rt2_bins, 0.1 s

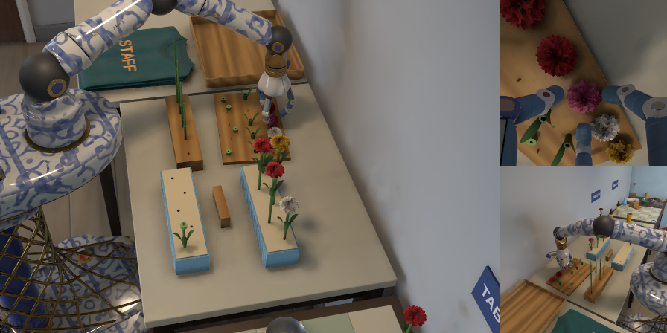R 641 -112 53, 0 0 -100, 9 -100 0, 47, tips 0 -32 147, 27 15 147, -27 16 146. Base. Camera -184 -1195 1225, 40 57 -72, 84 -54 4

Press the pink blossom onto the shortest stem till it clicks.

0 128 128 125 128 128 128 176 128 128 128 130 129 129 126 129 129 128 128 128
